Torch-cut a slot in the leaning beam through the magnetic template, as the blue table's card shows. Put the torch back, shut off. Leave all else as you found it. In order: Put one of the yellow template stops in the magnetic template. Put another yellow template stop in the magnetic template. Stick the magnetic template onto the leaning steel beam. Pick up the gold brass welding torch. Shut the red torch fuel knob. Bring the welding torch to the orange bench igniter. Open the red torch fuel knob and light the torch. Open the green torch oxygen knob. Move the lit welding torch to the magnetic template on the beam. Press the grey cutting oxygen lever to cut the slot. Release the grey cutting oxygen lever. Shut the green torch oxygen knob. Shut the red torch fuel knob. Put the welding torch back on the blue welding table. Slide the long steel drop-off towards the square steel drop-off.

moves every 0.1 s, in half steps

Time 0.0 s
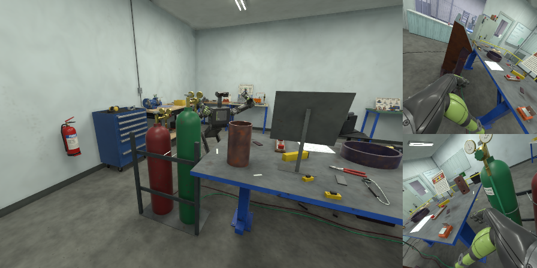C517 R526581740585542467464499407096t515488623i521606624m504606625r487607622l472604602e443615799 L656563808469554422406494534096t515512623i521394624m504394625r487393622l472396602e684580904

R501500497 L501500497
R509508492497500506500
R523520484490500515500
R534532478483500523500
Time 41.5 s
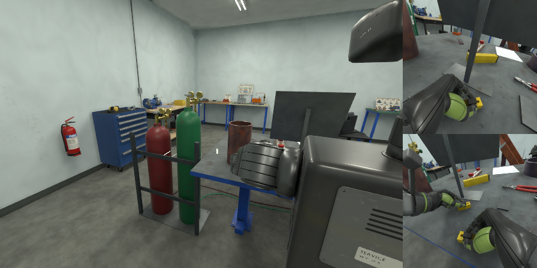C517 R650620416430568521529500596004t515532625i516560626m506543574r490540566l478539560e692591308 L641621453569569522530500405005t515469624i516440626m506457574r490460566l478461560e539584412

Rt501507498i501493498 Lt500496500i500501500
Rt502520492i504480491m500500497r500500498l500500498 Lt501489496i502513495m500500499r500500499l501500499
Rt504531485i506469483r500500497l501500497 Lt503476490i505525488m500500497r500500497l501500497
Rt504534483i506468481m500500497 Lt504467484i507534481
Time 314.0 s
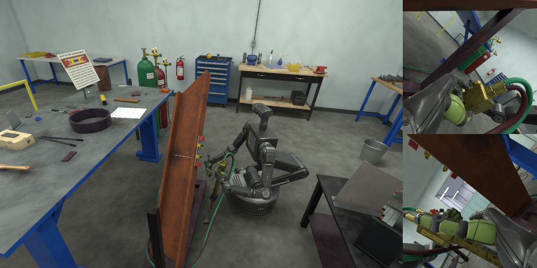C530 R540813615569481430427483434079t615506568i521600626m504600626r488600621l467599605e588801688 L554791597541503591591499459022t503476623i517423626m506455563r490457556l478458551e630792530

L501490508 B500500504
hold
hold
L501490502503500501500
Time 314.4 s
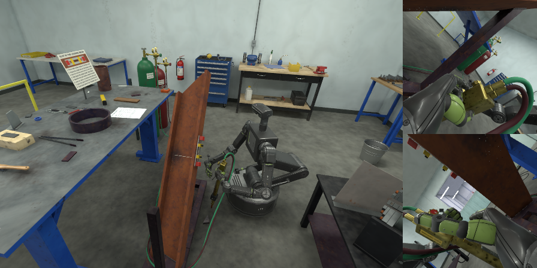C530 R540813614569481430428483433079t615506568i521600626m504600626r488600621l467599605e588801688 L554791598541503591591499459022t503476623i517423626m506455563r490457556l478458551e630792530

hold
hold
L503492501
L501486504
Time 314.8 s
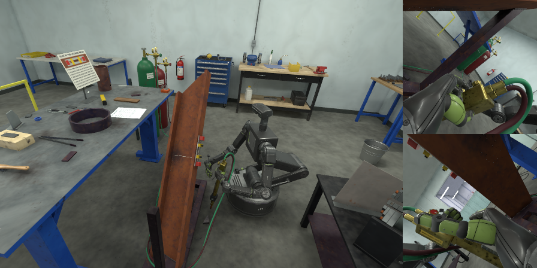C530 R540813614569481430428483433079t615506568i521600626m504600626r488600621l467599605e588801688 L554791598541503591591499459022t503476623i517423626m506455563r490457556l478458551e630792530

L502474508501498502500
L501462510
L502456512503496501500
L502452514
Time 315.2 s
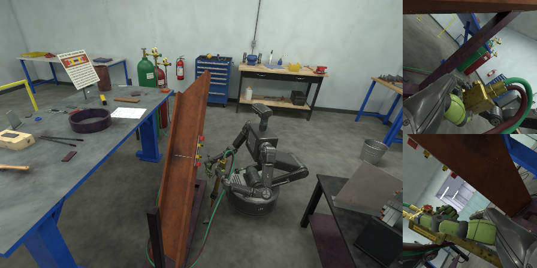C530 R540813614569481430428483433079t615506568i521600626m504600626r488600621l467599605e588801688 L554785600539503592592499461022t503476623i517423626m506455563r490457556l478458551e630791529

L502452514503496501500
L502452514
L502454514504496501500
L502454514
